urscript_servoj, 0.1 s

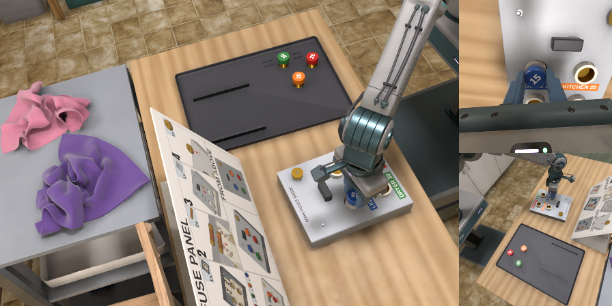R joints -32 52 6 69 -6 59 32, 587 369 65, 0 0 -100, 11 -99 0, 30. Torso joints 481. Camera 906 787 999, -11 -55 -83, -93 34 -11
servoj([-0.5503, 0.9106, 0.1095, 1.2027, -0.0993, 1.0304, 0.5563])
rq_move(185)
set_torso([0.481])

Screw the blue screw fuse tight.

servoj([-0.6005, 0.9080, 0.0195, 1.2021, -0.0188, 1.0285, 1.0247])
rq_move(254)
set_torso([0.480])
